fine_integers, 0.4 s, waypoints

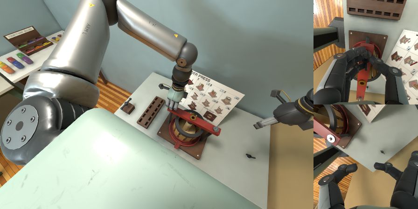R 495 -270 372, 0 0 -100, 71 -71 0, 36, tips 0 -28 129, 23 102 129, 0 26 131, -23 103 129. L 438 124 282, -5 0 -100, 100 4 -5, 15, tips 0 17 143, 23 -10 146, 0 -15 146, -23 -4 146. Base. Camera 114 36 801, 45 28 -85, 52 -85 0
49536,-27016,37190,-28975,-12027,4,3641,0,-2798,12923,2303,10239,12936,0,2614,13052,-2303,10309,12861,43825,12370,28239,-21494,-22415,584,1485,0,1746,14335,2303,-951,14619,0,-1509,14552,-2303,-426,14568,0,0,0

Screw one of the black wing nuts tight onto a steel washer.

49544,-27047,37201,-28983,-12030,11,3641,0,-2785,12929,2303,10253,12885,0,2613,13091,-2303,10389,12877,43975,12330,28152,-28874,-11193,251,13,0,-1559,12434,2303,1307,13411,0,456,13677,-2303,1683,13383,-14,-2,1
